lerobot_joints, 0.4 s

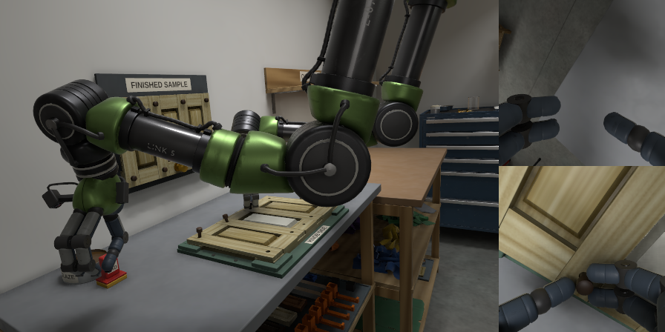R joints -28 10 88 -40 -88 -105, 527 -67 26, 1 -1 -100, -65 76 -1, 10, tips 0 -15 130, 12 13 130, -12 12 130. L joints 28 9 103 19 -111 97, 452 438 92, -18 33 -93, 44 -81 -38, 36, tips 0 27 129, 12 -26 130, -12 -26 131. Torso joints 716. Base. Camera 3 678 320, 56 -81 -19, -83 -55 -9
{"right_j1.pos": -27.7, "right_j2.pos": 10.3, "right_j3.pos": 88.2, "right_j4.pos": -39.5, "right_j5.pos": -88.2, "right_j6.pos": -104.9, "right_grip.pos": 8, "right_thumb_x.pos": 0.0, "right_thumb_y.pos": -14.6, "right_thumb_z.pos": 129.6, "right_index_x.pos": 11.5, "right_index_y.pos": 12.7, "right_index_z.pos": 130.1, "right_middle_x.pos": -11.5, "right_middle_y.pos": 11.9, "right_middle_z.pos": 130.0, "left_j1.pos": 27.9, "left_j2.pos": 9.1, "left_j3.pos": 102.9, "left_j4.pos": 19.1, "left_j5.pos": -110.6, "left_j6.pos": 97.5, "left_grip.pos": 29, "left_thumb_x.pos": 0.0, "left_thumb_y.pos": 27.1, "left_thumb_z.pos": 129.4, "left_index_x.pos": 11.5, "left_index_y.pos": -26.0, "left_index_z.pos": 130.1, "left_middle_x.pos": -11.5, "left_middle_y.pos": -26.2, "left_middle_z.pos": 131.0, "t1.pos": 716.2, "forward.pos": 0.0, "left.pos": 0.0, "turn_left.pos": 0.0}

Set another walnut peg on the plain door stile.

{"right_j1.pos": -27.7, "right_j2.pos": 10.3, "right_j3.pos": 89.9, "right_j4.pos": -39.5, "right_j5.pos": -89.5, "right_j6.pos": -105.9, "right_grip.pos": 12, "right_thumb_x.pos": 0.0, "right_thumb_y.pos": -16.9, "right_thumb_z.pos": 129.5, "right_index_x.pos": 11.5, "right_index_y.pos": 15.7, "right_index_z.pos": 130.2, "right_middle_x.pos": -11.5, "right_middle_y.pos": 16.3, "right_middle_z.pos": 130.0, "left_j1.pos": 27.9, "left_j2.pos": 9.0, "left_j3.pos": 102.9, "left_j4.pos": 19.1, "left_j5.pos": -110.6, "left_j6.pos": 97.5, "left_grip.pos": 29, "left_thumb_x.pos": 0.0, "left_thumb_y.pos": 26.9, "left_thumb_z.pos": 129.3, "left_index_x.pos": 11.5, "left_index_y.pos": -26.1, "left_index_z.pos": 130.1, "left_middle_x.pos": -11.5, "left_middle_y.pos": -25.8, "left_middle_z.pos": 130.8, "t1.pos": 716.3, "forward.pos": 0.0, "left.pos": 0.1, "turn_left.pos": 0.0}
